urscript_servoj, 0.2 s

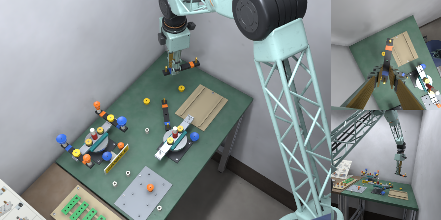R joints 23 37 93 -1 49 -80, 788 -327 216, 1 -2 -100, -84 54 -2, 23. Torso joints 151. Base. Camera 240 432 1312, 34 -43 -84, -80 -60 -1
servoj([0.4040, 0.6479, 1.6147, -0.0111, 0.8599, -1.3920])
rq_move(222)
set_torso([0.151])
set_base([0.000, 0.000, 0.0000])

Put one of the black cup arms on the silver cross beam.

servoj([0.3486, 0.5996, 1.7151, 0.0008, 0.8267, -1.1272])
rq_move(237)
